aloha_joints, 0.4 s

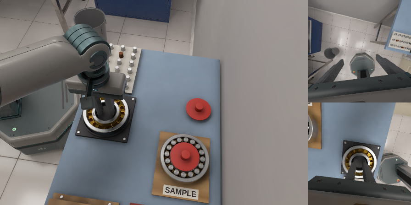R joints 100 82 -112 111 -93 78 -40, 469 -532 32, 0 0 -100, -93 36 0, 21. L joints 109 16 -90 103 -71 91 -92, 519 -14 252, 0 0 -100, 0 -100 0, 128. Torso joints 694. Camera 511 -854 620, 15 48 -87, 97 -23 4
[1.898, 0.271, -1.562, 1.792, -1.244, 1.594, -1.614, 1.00, 1.743, 1.432, -1.947, 1.931, -1.624, 1.367, -0.706, 0.17, 0.694]

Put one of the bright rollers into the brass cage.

[1.898, 0.271, -1.562, 1.792, -1.244, 1.594, -1.615, 1.00, 1.780, 1.408, -1.903, 1.939, -1.587, 1.439, -0.680, 0.17, 0.694]
